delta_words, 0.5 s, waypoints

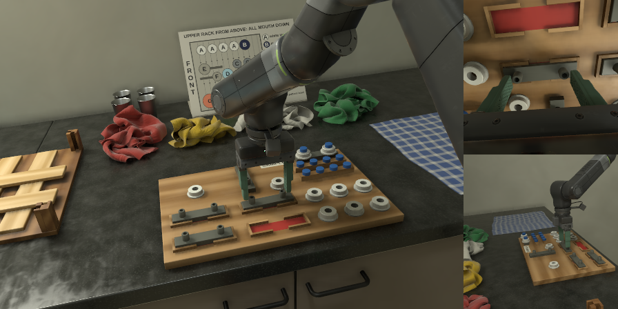R 38 458 682, 0 100 0, -98 0 -20, 82. Base. Camera 1375, -4 48 88, 100 8 0

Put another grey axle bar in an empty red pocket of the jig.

R left 39 up 12 away 84 tipaway 0 close 43 B500500501
